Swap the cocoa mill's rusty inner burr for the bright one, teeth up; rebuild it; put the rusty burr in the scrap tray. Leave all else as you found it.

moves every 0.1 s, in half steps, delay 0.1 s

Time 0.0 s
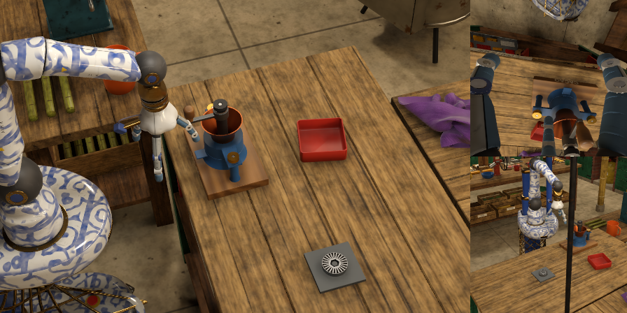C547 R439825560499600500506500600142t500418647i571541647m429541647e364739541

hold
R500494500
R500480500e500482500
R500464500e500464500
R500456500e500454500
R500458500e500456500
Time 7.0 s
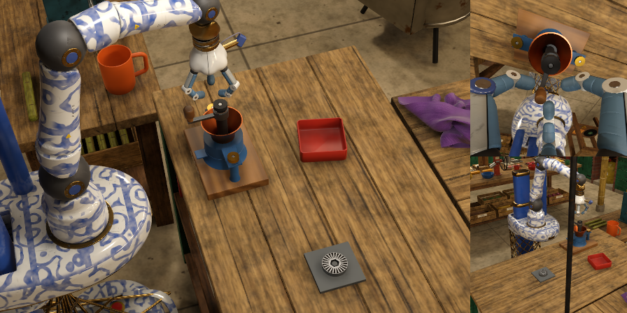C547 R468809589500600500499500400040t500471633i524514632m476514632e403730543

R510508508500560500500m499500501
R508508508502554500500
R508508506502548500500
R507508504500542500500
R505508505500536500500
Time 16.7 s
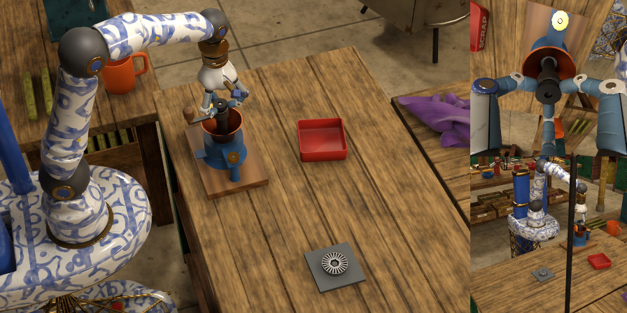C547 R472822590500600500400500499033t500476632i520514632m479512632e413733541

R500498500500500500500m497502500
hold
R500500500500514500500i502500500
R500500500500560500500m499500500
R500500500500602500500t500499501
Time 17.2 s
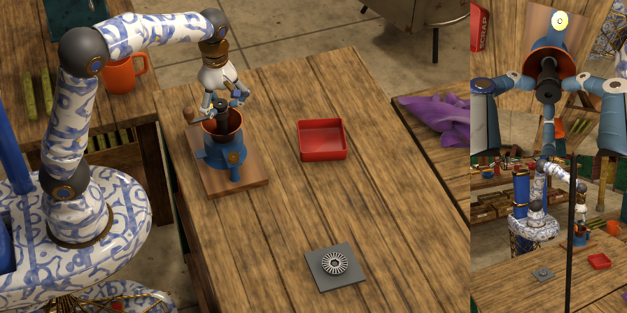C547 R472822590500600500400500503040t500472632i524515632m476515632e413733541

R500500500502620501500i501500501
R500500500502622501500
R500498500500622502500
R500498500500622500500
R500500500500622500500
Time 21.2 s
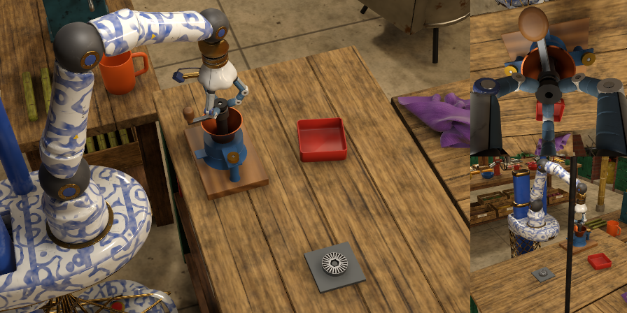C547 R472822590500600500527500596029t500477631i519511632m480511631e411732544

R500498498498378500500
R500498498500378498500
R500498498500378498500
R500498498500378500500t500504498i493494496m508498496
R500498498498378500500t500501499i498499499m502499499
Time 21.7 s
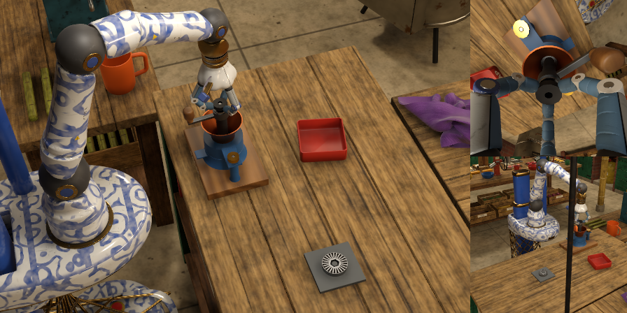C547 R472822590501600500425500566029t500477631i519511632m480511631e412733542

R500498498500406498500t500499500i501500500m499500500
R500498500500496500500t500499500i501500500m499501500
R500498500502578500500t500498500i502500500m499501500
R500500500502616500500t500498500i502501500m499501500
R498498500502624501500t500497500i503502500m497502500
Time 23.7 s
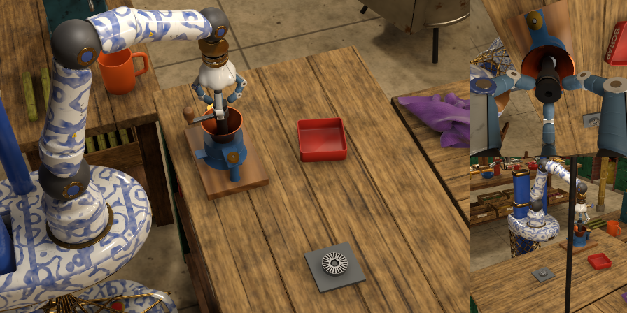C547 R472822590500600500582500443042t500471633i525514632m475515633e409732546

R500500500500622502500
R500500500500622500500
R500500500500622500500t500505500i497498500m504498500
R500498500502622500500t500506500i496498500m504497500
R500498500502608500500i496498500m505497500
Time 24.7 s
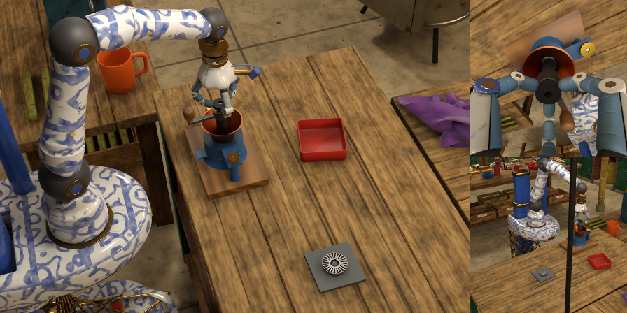C547 R472822590500600500439500421031t500476632i520512632m480512632e408732548

R500498500500440500500
R500498500500400500500t500506497i491494495
R500498500500382498500i492494495m509494494
R500498500498378499500i491494495m510494494
R500498500498376499500i491494494
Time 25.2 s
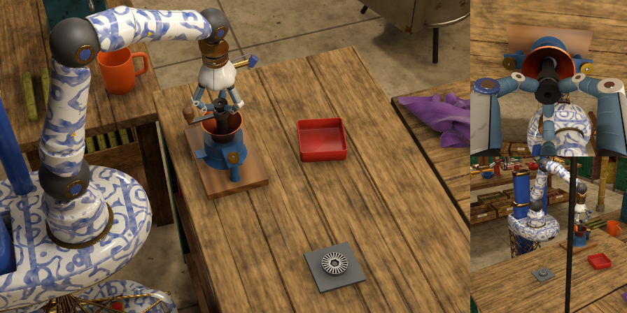C547 R472822590500600500495500400029t500477631i519511631m481511632e408732547

R500498500498376500500
R498498500500378500500
R498498500500378500500
R498498499498378499500
R498498499498378499500
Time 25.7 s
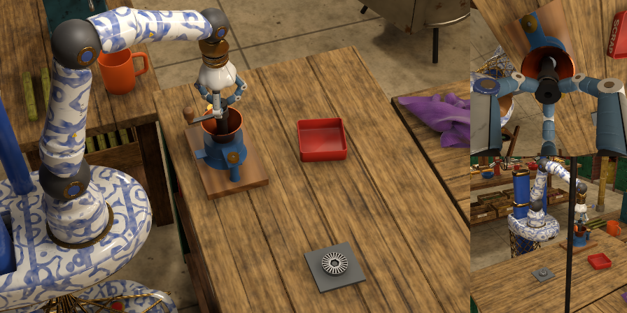C547 R472822590500600501588500452029t500477631i519511631m481511632e409732546

R498498499498376500500
R500498498500376500500
R500498498500378500500
R500498498500378498500
R500498498498378499500i491493494m509492494
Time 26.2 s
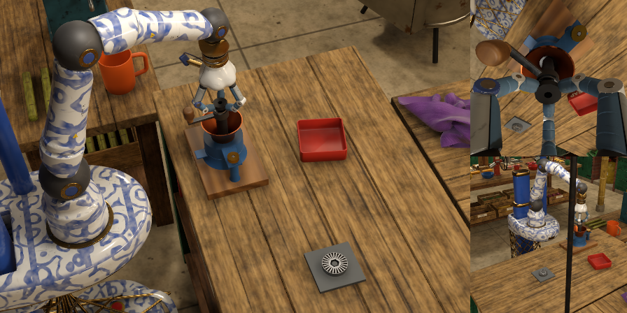C547 R472822590500600500581500558029t500477631i519512631m481511632e410732545

R500498498498378499500
R500498498498378500500
R500498498500376500500e507500488
R501498498500378500500
R501498498500378498500
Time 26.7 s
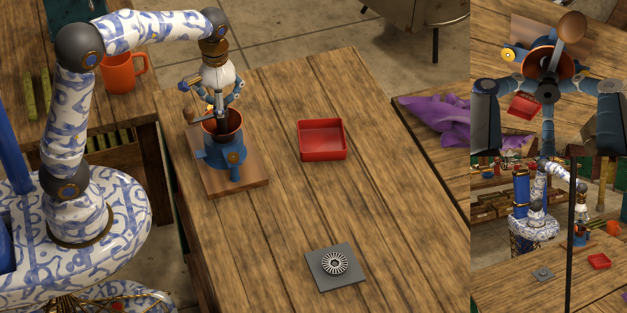C547 R472822591500600500483500598029t500477631i519511631m480510632e411732543

R501500498500376498500
R501500498500378498500
R501500498498378500500
R502498500498384500500
R502496500500402500500i492493494m510493493
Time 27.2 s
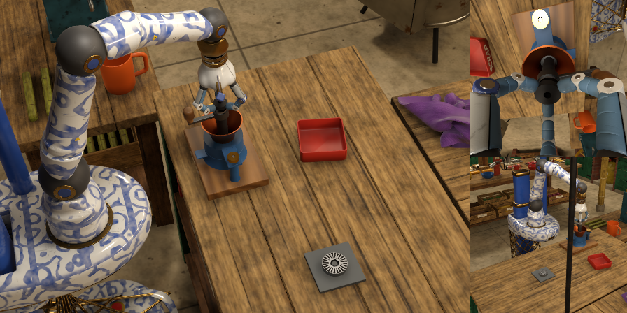C547 R472822590500600500404500528029t500477631i519511631m480511632e413733541

R502494500500428498500
R502496500500462498500
R500498500500488500500
hold
Ri493494495m508493494
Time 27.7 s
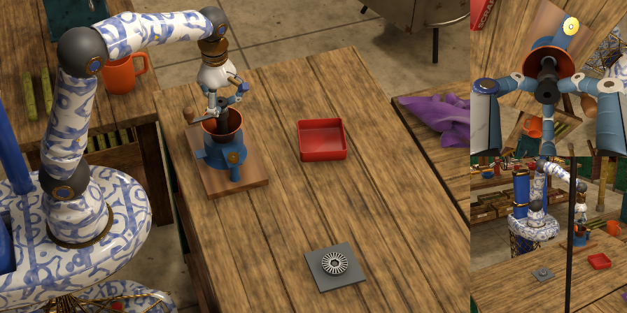C547 R472821590500600500404500473029t500476632i519510631m481510631e413733540

R502498500500496500500t500505498i496496497m505495497
R502492500500482500500
R502484500500474500500
R500476500500482500500t500506497i494494496m507494496
R501474496i493494496m507494495
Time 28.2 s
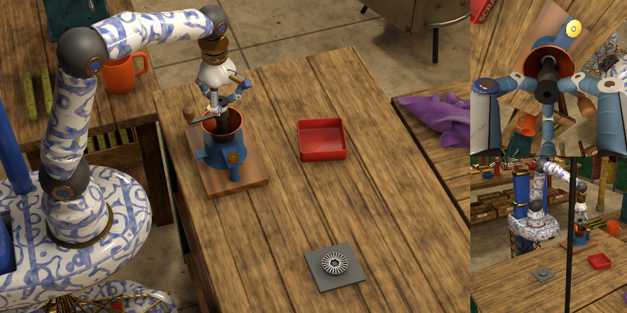C547 R472819590500600500407500463029t500476632i520510631m481510631e413733540

R507476486t500505497i495496497m505495497
R516486471500500500500
R529512450
R537538433t500506497
R543558423500504500500
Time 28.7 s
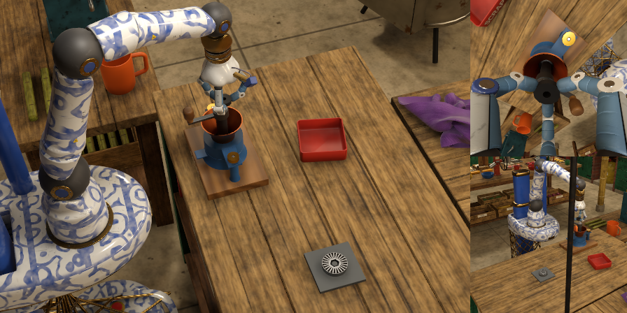C547 R476816584500600500408500461029t500475632i520509631m481510631e411732539

R545568423500512500500
R543572423500528500500t500507497i494495497m506494496
R541576424500548498500t500508496i493495496m507493495
R539578426500566498500t500509495i492494495m508493494
R540580430500580500500
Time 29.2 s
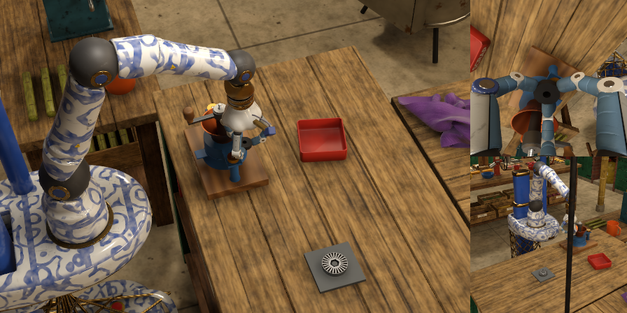C547 R487834564500600501402500480029t500476632i520509631m481509631e420735534

R539584433500588500500m508493495
R537586435500588500500
R533588440500576498500
R528584448498560499500
R520572464498542499500
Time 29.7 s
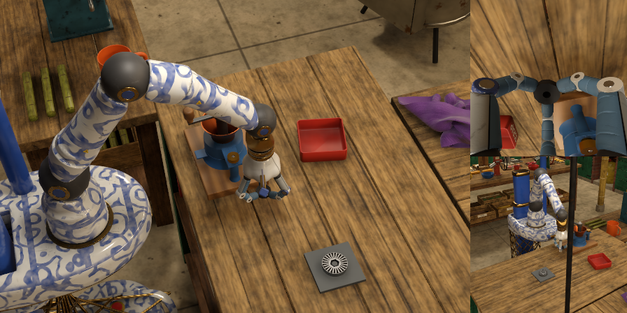C547 R496857546499600501414499551029t500476632i519509631m481509631e435743532

R514558480500526498500
R506540492500512498500
R501524498
Rt500507496i495496497m505495497
Rt500505498i496496498
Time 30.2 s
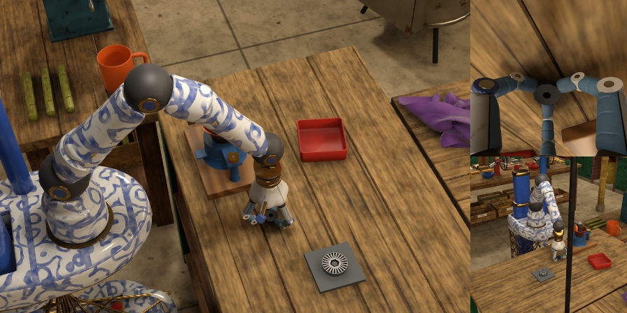C547 R499870541500600500427500569029t500476631i519510630m481509631e443749531

Rt500507497i495495497m506494496
Rt500508496i493494496m508493495
R500500500500500500500
hold
hold
hold
R500500500500500500500
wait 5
R500500500
hold
Rt500508497
Rt500504498i497497498m504496498
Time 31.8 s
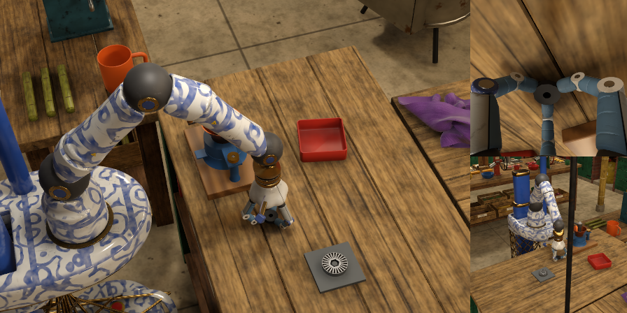C547 R499870541501600500428501569029t500476631i519510630m481509631e443749532

Rt500500499i499500500m501500500
Rt500499500i501500500m499500500
Rt500499500i501501500m499501500
Rt500498500i502501500m498501500
Rt500498500i502501500m498501500
Rt500498500i502501500
Ri502501500m498501500
Rt500500501i502502501m498502501
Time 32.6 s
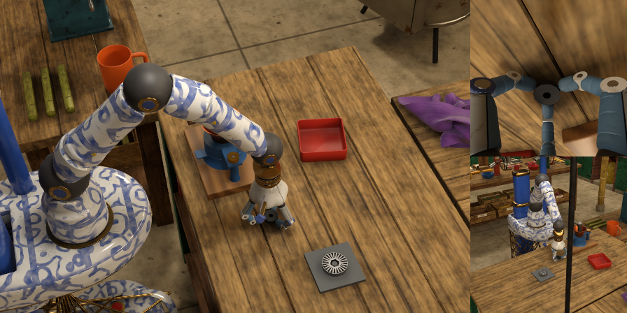C547 R499870541501600500428501569036t500472631i522512631m478511631e443749532

Rm498502501
R500492500t500500501i501502501
R498482500500500502500t500501501i500501501m500501500
R492464510502504501500
R485444524502512500500
R477428541500520500500
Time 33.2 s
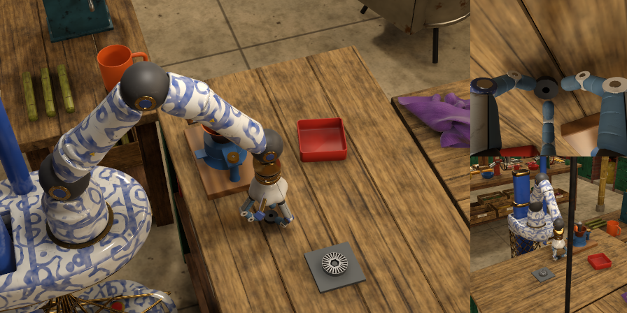C547 R499866542500600501428500570039t500473633i524514632m476514632e441747531

R468418555500528500500
R465414564502538500500
R463414567502546500500
R462416569502552500500
R460416572504558499500
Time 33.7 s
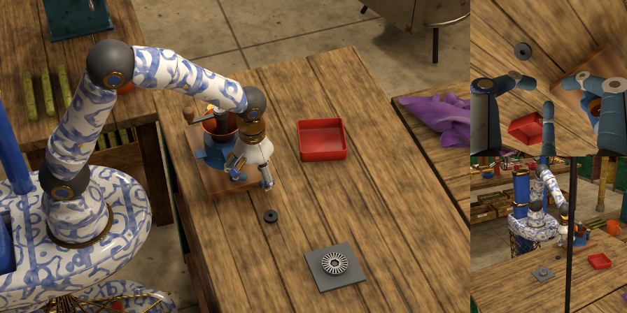C547 R491845556502600501452500588039t500473633i524514632m476514632e425737538

R460418572504558499500
R460420572504556501500
R461422574504552501500
R457424577504544501500
R461436574502534501500
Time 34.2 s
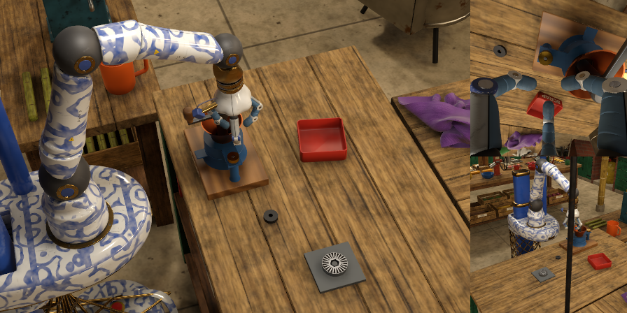C547 R481823575504600501501499600039t500473633i524514632m476514632e410732541

R463454567502524501500
R473478550502516500500
R483500529502510500500
R493510514500506502500
R499508504500502502500
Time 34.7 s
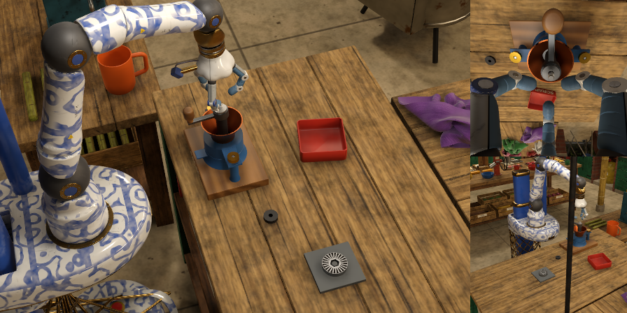C547 R473814590505600502522497598039t500473633i524514632m476514632e405731543

hold
R500500498
hold
R500508498
R498518499
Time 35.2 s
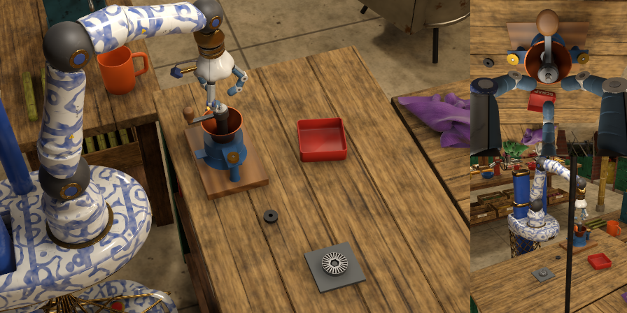C547 R472815590504600502523497597039t500473633i524514632m476514632e406731543

R498528499
R500534500
R500532500
R500524500
R500514498
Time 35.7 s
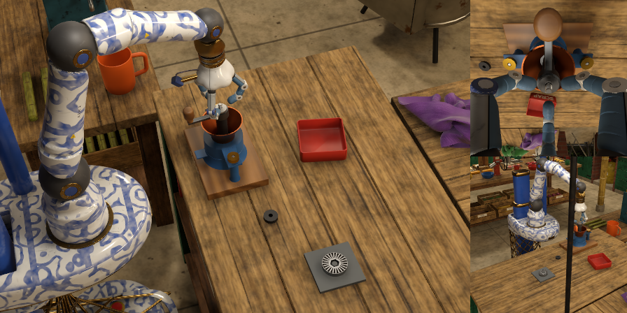C547 R472822590504600502523497597039t500473633i524514632m476514632e408732544

hold
hold
Rt500503500i497499500m503499500
Rt500505500i496498500m504498500
R500500500i496498500
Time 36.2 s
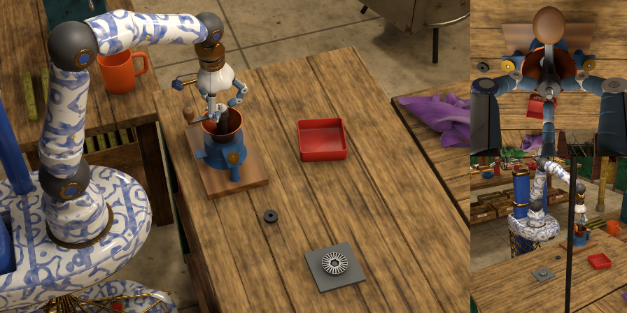C547 R472824590504600502523497597036t500475633i523513632m477513632e408732544

Rt500503500i496497500m504498500
Rt500503500i496497500m504498500
Ri496497500m504498500
Rt500503500i496498500m504497500
Rt500499500i499500500m500499500
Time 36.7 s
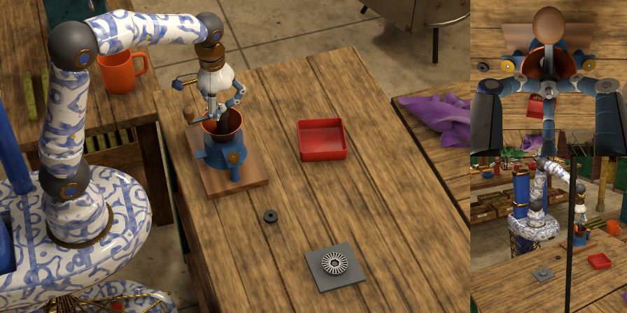C547 R472824590504600502523497597025t500480633i518510633m482511633e408732544

Rt500501499i497498498m503498498
Rt500503497i494497496m506496496
hold
hold
R500470500
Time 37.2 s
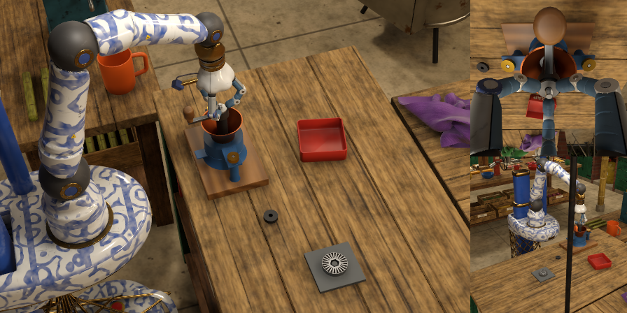C547 R472824590504600502523497597025t500479632i517510633m482510633e408732544

R499444502
R499446513i494497496
R500470533t500504498m507496496
R502502559
R502528582
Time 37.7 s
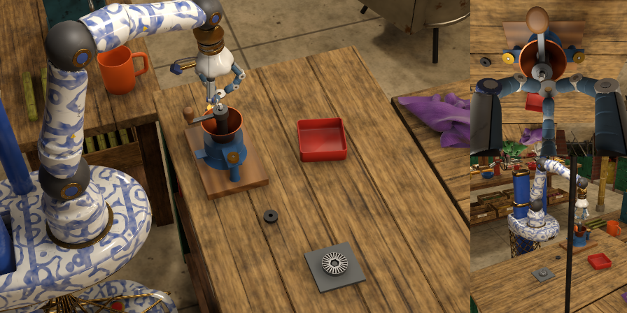C547 R472814595504600502523497597025t500479632i517510633m482510633e407731544

R503548596499500502500
R502560598
R501568595500500502500
R500574593
R502578590500500502500
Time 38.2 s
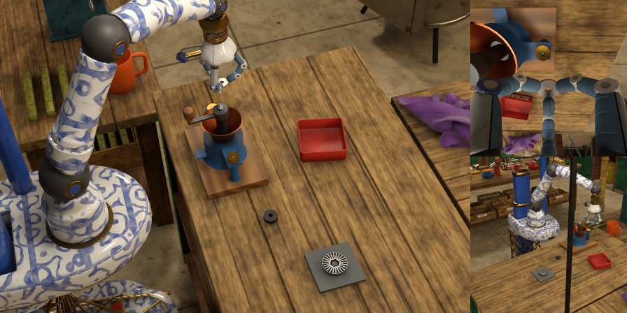C547 R473829619502600500523499597025t500479632i517510633m482510633e421739558

R503580586
R504584581502500501500
R502590576502500501500
R500594568
R500594558
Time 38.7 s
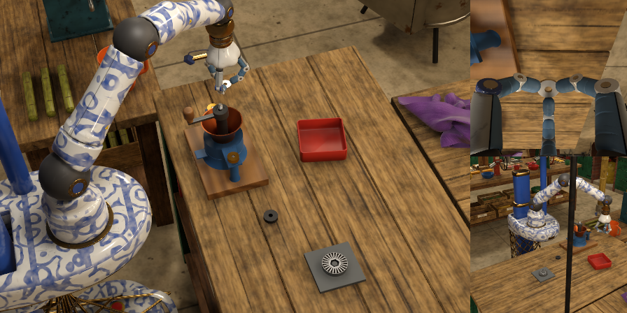C547 R473851641500600500523500597025t500479632i517510633m482510633e432755576

R501582539502500500500
R503568522i494495496m506496496
R502546510
R500528502
R500512500
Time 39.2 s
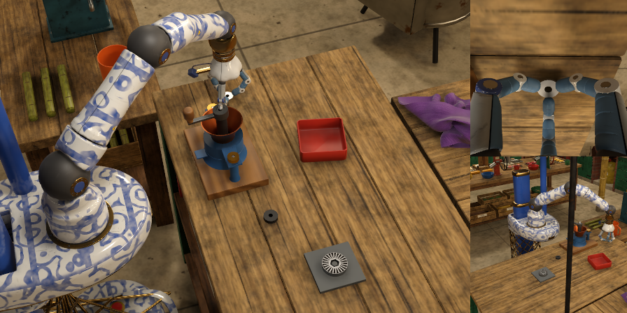C547 R474869648500600500523500597025t500479633i517509633m483510633e436769586

R500504500
hold
hold
R500500500
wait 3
Rt500503498i496498498m503497498
Rt500501500i499500500m501500500
Rt500499500i501500500m499500500
Rt500498500i502501500m498501500
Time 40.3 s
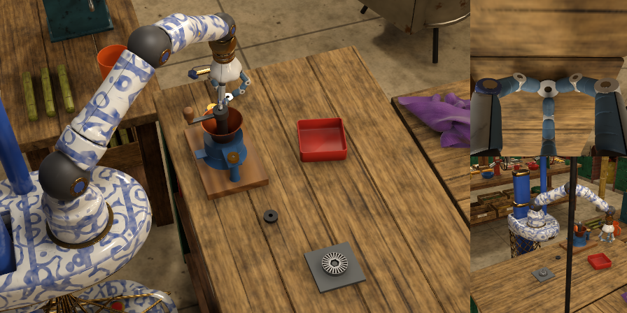C547 R474870648500600500523500597025t500478633i517509633m483510633e437769586

Rt500497500i503501500
Rt500495500i506504500m495503500
Rt500494500i506504500m494504500
Rt500496500
Ri502502500
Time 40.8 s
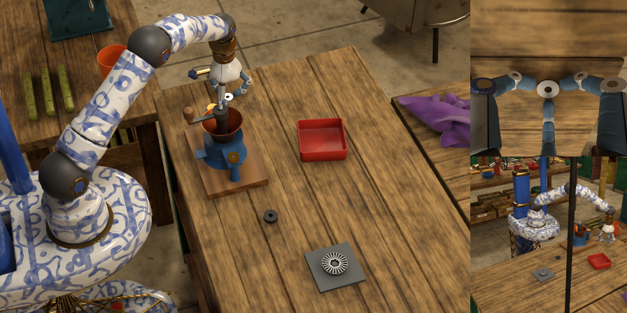C547 R474870648500600500523500597038t500472633i524513633m477513633e437769586

hold
R500496500
R500492498
R500478498t500497500i503502500m497502500
R499454496
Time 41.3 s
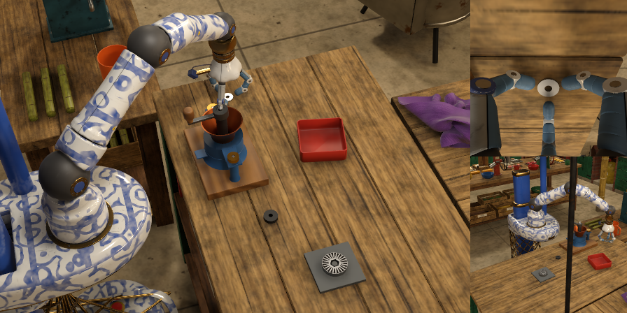C547 R474869648500600500523500597042t500471633i525514633m475515633e437769586

R500430492
R500412482
R501404469
R500404457
R499408447
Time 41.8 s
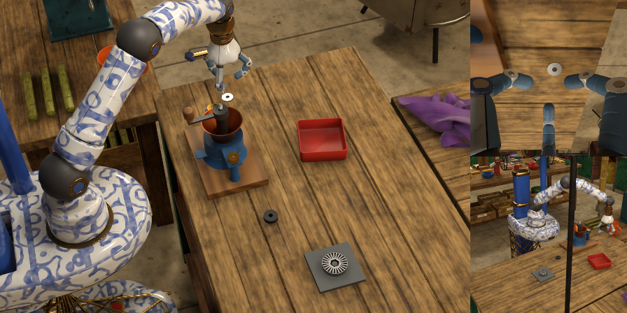C547 R474848643500600501523499597048t500468633i528516633m472516633e433759580

R499416438
R499422428
R499428422
R498436416
R498444410
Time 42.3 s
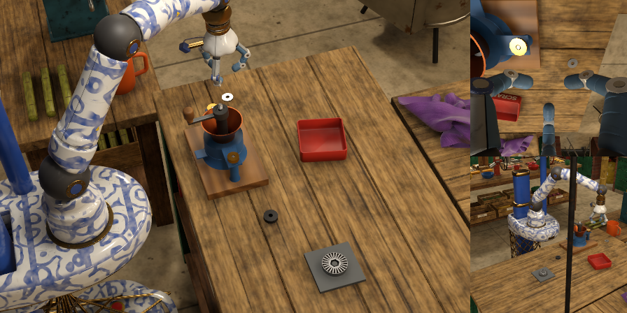C547 R473827626501600501523499597048t500468633i528516633m472516633e425744565

R499452405
R498458402
R498466402
R499478405
R501490421
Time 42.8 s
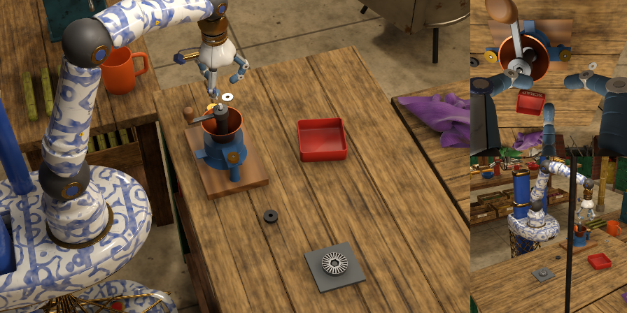C547 R472816600501600501523499597048t500468633i528516633m472516633e414734549

R501502446
R501508469
R500506485
hold
R500500500
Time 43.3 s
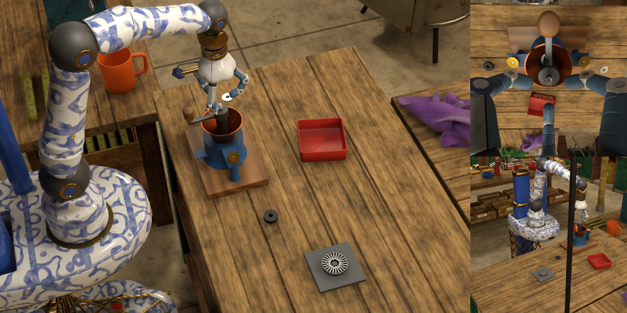C547 R472816590500600501523499597048t500468633i528516633m472516633e408732544

hold
R500506502
R500518502498500500500
R499534502
R499546502
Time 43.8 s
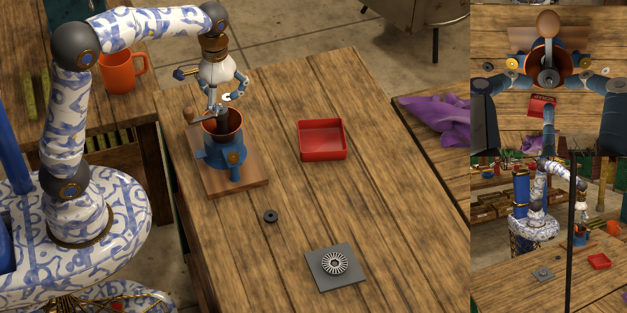C547 R472819590500600500523500597048t500468633i528516633m472516633e409732544

R500546500t500504500i496498500m504497500
R500536500
R500522500i496497500m504497500
Rt500504500i496497500m504497500
R500502500t500506500i496497500m505497500
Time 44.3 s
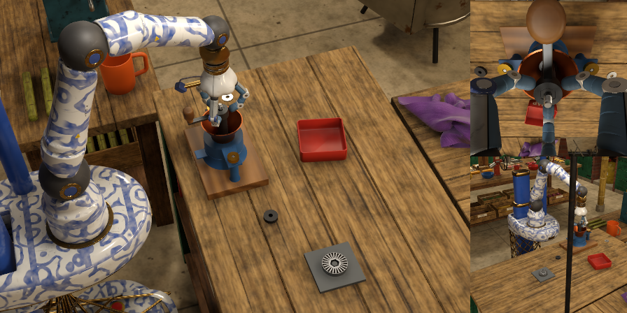C547 R472828590500600500523500597039t500472633i524514633m476513633e412733546

Ri495498500
Rt500501499i497499499m502499499
Rt500505496i490494494m509495494
Rt500511493i484491489m516491489
R500494500t500513492i482490487m518490487
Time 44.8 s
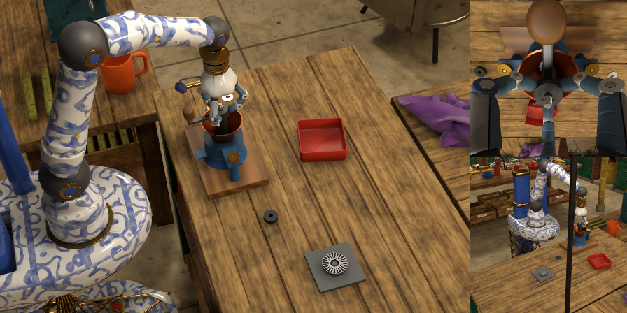C547 R472828590500600500523500597033t500475632i521512633m479512632e412733546

R500482500t500512493i483490488m517490488
R500466500m517490489
R500450500i484490489
R500440502
R504444509
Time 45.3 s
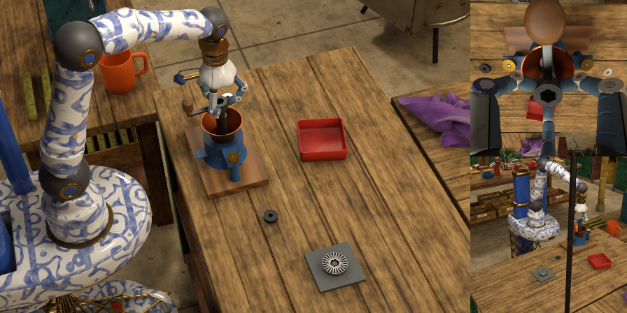C547 R472820591500600500523500597032t500475632i521512632m479512632e410732545

R512460524
R521488544
R530516561
R534540572
R537556575500498500500
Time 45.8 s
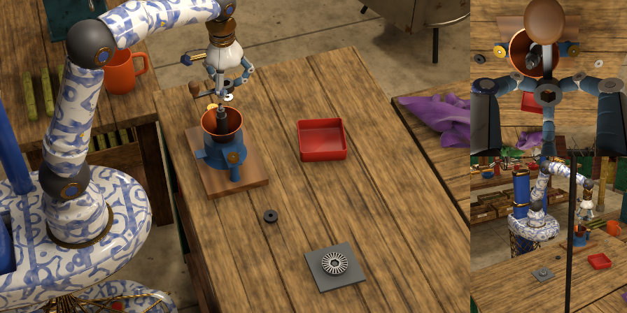C547 R477816601500600499523501597032t500475632i521512632m480512632e416735549

R537564573
R534570572
R532572570502500500500
R533576566
R532578564500498500500
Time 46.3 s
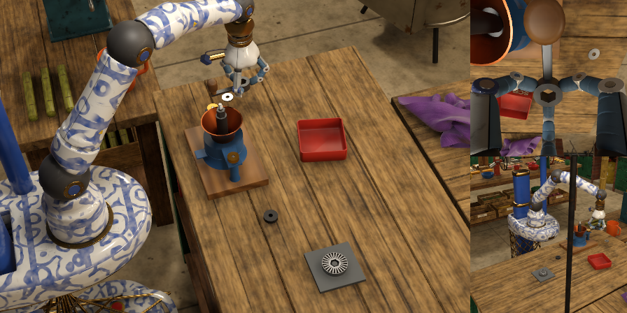C547 R487834620499600499522501598032t500475632i521512632m480512632e432747563

R530580563
R530582561
R528584555502500500500
R525584551
R521578542
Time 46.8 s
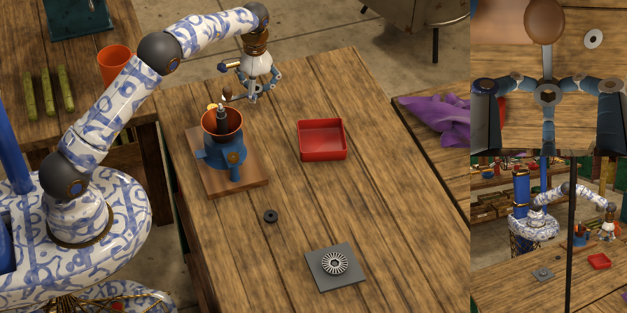C547 R495855636498600498521502598032t500475632i521512632m480512632e443767577

R513566528
R508548515
R503532505
R500520502
hold
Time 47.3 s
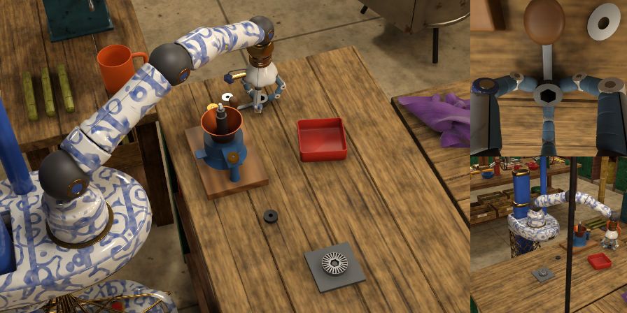C547 R497869641498600499521501598032t500475632i521512632m480512632e447780584

hold
R500500500
hold
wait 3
Rm516489489
hold
